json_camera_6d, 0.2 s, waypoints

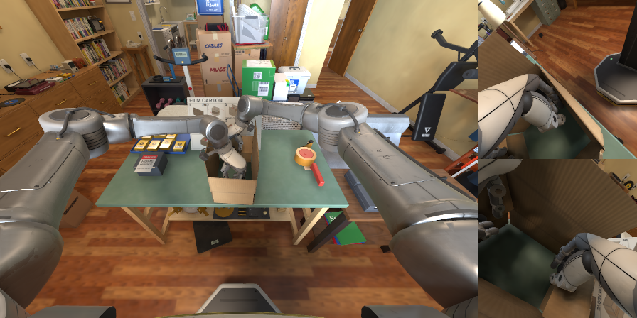R -13 -41 777, 25 68 69, -97 15 20, 10, tips 16 38 134, 25 63 136, 6 63 135, -11 65 132. L -35 82 655, -25 63 73, -94 -34 -3, 10, tips 16 -38 134, 25 -64 136, 7 -64 135, -12 -64 131. Base. Head 0 46. Camera 1467, 0 -69 -72
{"right": {"position": [-0.013, -0.041, 0.777], "rotation": [-0.030, 0.719, -0.694, -0.967, 0.154, 0.202], "gripper": 0.010, "thumb": [0.016, 0.038, 0.134], "index": [0.025, 0.063, 0.136], "middle": [0.006, 0.063, 0.135], "ring": [-0.011, 0.065, 0.132]}, "left": {"position": [-0.035, 0.082, 0.655], "rotation": [-0.235, 0.695, -0.680, -0.939, -0.344, -0.028], "gripper": 0.010, "thumb": [0.016, -0.038, 0.134], "index": [0.025, -0.064, 0.136], "middle": [0.007, -0.064, 0.135], "ring": [-0.012, -0.064, 0.131]}, "base": [0.000, 0.000, 0.000], "head": [-0.001, 0.798]}

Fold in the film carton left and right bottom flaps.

{"right": {"position": [-0.011, -0.040, 0.767], "rotation": [-0.031, 0.719, -0.695, -0.967, 0.154, 0.203], "gripper": 0.010, "thumb": [0.016, 0.038, 0.134], "index": [0.025, 0.064, 0.135], "middle": [0.007, 0.064, 0.136], "ring": [-0.011, 0.066, 0.133]}, "left": {"position": [-0.034, 0.070, 0.655], "rotation": [-0.238, 0.694, -0.679, -0.938, -0.346, -0.025], "gripper": 0.011, "thumb": [0.016, -0.038, 0.134], "index": [0.026, -0.066, 0.136], "middle": [0.007, -0.064, 0.135], "ring": [-0.011, -0.064, 0.131]}, "base": [0.000, 0.000, 0.000], "head": [-0.001, 0.798]}
